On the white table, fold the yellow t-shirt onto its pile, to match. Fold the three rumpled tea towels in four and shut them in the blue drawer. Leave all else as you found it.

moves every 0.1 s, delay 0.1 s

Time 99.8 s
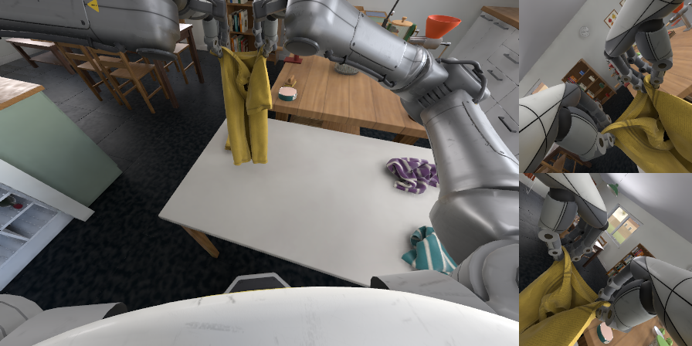C553 R502544378498593537458465584000t518546633i526560636m507560636r489554631e591550334 L473544376497593537473535410000t518453632i524439635m506440635r489443631e382508305

Rt501517493 Lt501486494 B522543473
Rt501517493 Lt501486494 B517535479
Rt501517493 Lt501486494 B513526484
Rt501517493 L503498497t501486494 B508516490
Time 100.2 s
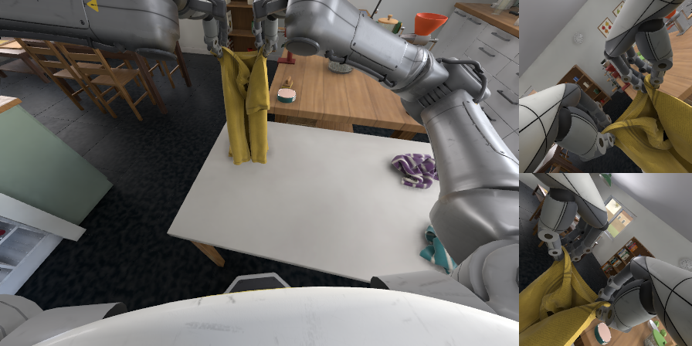C553 R502544378498593537458465584000t518546633i526560636m507560636r489554631e592550334 L473544376497593537473535410000t518453632i524439635m506441635r489443631e384508303

Rt501517493 Lt501486494 B503507495
Rt501517493 Lt501486494
Rt501517493 Lt501486494
Rt501517493 Lt501486494
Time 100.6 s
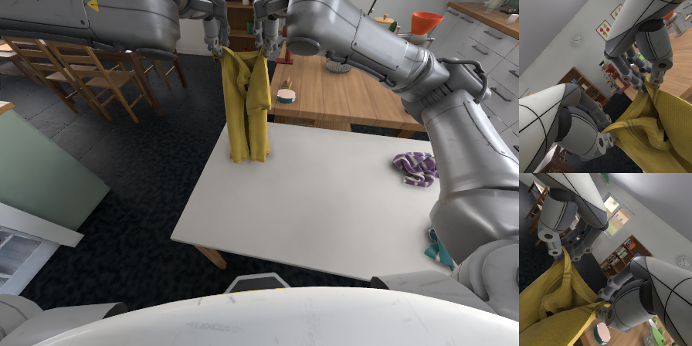C553 R502544378497593537458465584000t518546633i526560636m507560636r489554631e592550334 L473544376497593537473535410000t518453632i524439635m506441635r489443631e383508303

Rt501517493 Lt501486494
Rt501517493 Lt501486494
Rt501517493 Lt501486494
Rt501517493 Lt501486494
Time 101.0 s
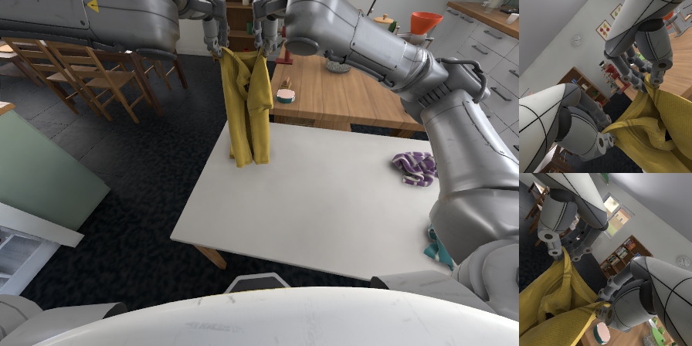C553 R502544379498593537458465584000t518546633i526560636m507560636r489554631e592550334 L473544376497593537473535410000t518453632i524439635m506441635r489443631e383509303

Rt501517493 Lt501486494
Rt501517493 Lt501486494
Rt501517493 Lt501486494
Rt501517493 Lt501486494
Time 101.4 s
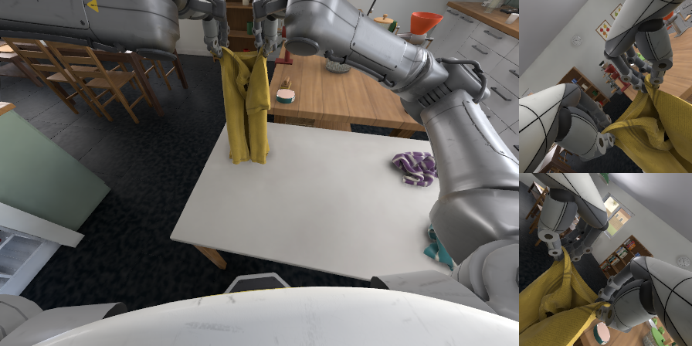C553 R502544378497593537458465584000t518546633i526560636m507560636r489554631e591550335 L473544376497593537473535410000t518453632i524439635m506441635r489443631e383509303

Rt501517493 Lt501486494
Rt501517493 Lt501486494
Rt501517493 Lt501486494
Rt501517493 Lt501486494
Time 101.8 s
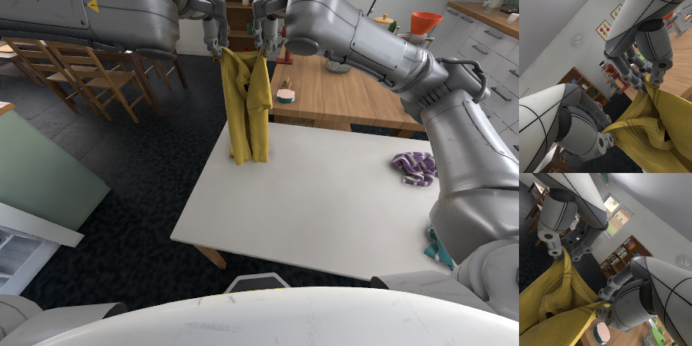C553 R502544378497593537458465584000t518546633i526560636m507560636r489554631e591550334 L473544376497593537473535410000t518453632i524439635m506441635r489443631e383509303

Rt501517493 Lt501486494
Rt501517493 Lt501486494
Rt501517493 Lt501486494
Rt501517493 Lt501486494
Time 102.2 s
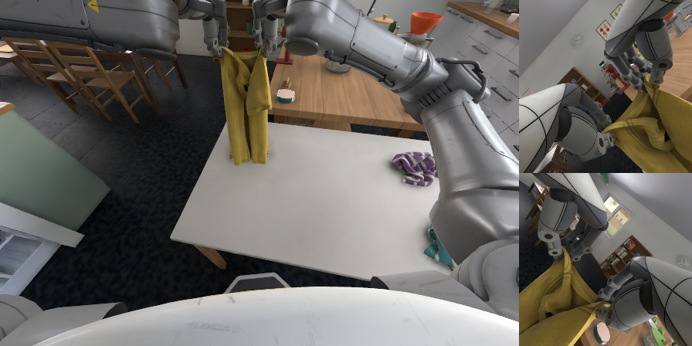C553 R502544378497593537458465584000t518546633i526560636m507560636r489554631e591550334 L473544376497593537473535410000t518453632i524439635m506441635r489443631e383509303

Rt501517493 Lt501486494
Rt501517493 Lt501486494
Rt501517493 Lt501486494
Rt501517493 Lt501486494
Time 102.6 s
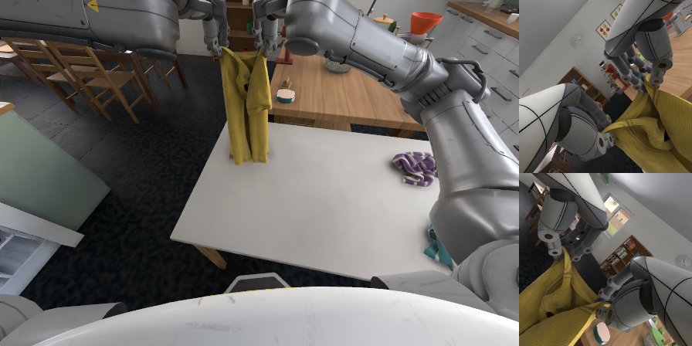C553 R502544378497593537458465584000t518546633i526560636m507560636r489554631e591550334 L473544376497593537473535410000t518453632i524439635m506441635r489443631e383509303

Rt501517493 Lt501486494
Rt501517493 Lt501486494
Rt501517493 Lt501486494
Rt501517493 Lt501486494
Rt501517493 Lt501486494
R500499501t501517493 L500499501t501486494
R501498505t501517493 L500499505t501486494
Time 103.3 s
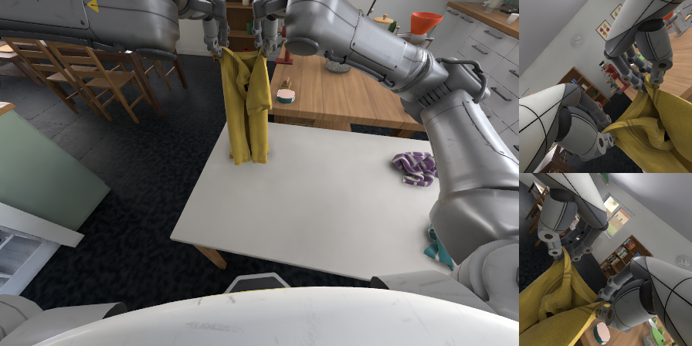C553 R502544379497593537458465584000t518546633i526560636m507560636r489554631e591550335 L473544376497593537473535410000t518453632i524439635m506441635r489443631e383509303

R501498510t501517493 L500499509t501486494
R501498514t501517493 L500499514t501486494
R500498517t501517493 L500499516t501486494
R500498518501500501500t501517493 L499499517t501486494
